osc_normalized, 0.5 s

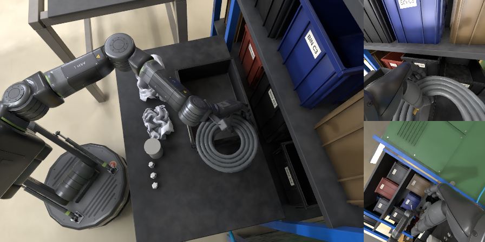R 446 -63 373, -10 98 15, 99 10 3, 96, tips 15 -12 123, 21 106 124, 4 106 125, -13 107 122, -28 104 102. L 629 573 179, 53 -1 -85, -17 -98 -10, 61, tips 14 -11 125, 20 -86 125, 4 -88 125, -13 -84 121, -27 -82 109. Camera 645 242 968, -23 27 -93, 84 55 -5

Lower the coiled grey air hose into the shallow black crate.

[-0.001, 0.002, 0.001, 0.000, 0.000, 0.000, -1.00, 0.000, 0.000, 0.000, 0.000, 0.000, 0.000, 0.000, 0.000, 0.000, 0.000, 0.000, 0.000, 0.000, 0.000, 0.000, -0.492, 0.492, -0.002, 0.010, 0.005, 0.223, 0.04, 0.000, 0.000, 0.000, 0.000, 0.000, 0.000, 0.000, 0.000, 0.000, 0.000, 0.000, 0.000, 0.000, 0.000, 0.000]
